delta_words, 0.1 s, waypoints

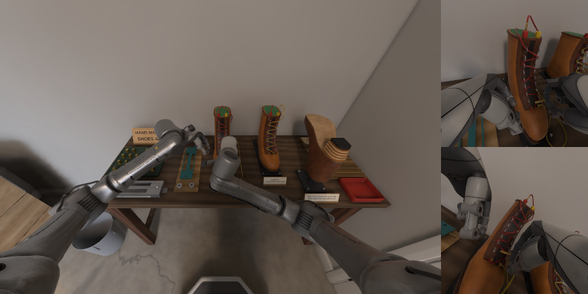R 32 491 518, 9 87 49, 9 -50 86, 0, tips 19 44 123, 19 58 125, 7 48 71, -11 45 63. L -58 494 520, 60 79 -16, -7 -15 -99, 5, tips 17 -35 122, 19 -66 124, 7 -46 80, -11 -43 71. Base. Head 0 42. Camera 616, 0 67 74, 100 0 0

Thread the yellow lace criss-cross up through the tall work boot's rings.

R left 3 down 5 away 3 tipaway 0t501507497i501493497m500500499r500501499 L left 1 down 4 away 1 tipnear 1 tipright 1 close 1t500499500i500501500m500500500r500500500 B500500500 E496499
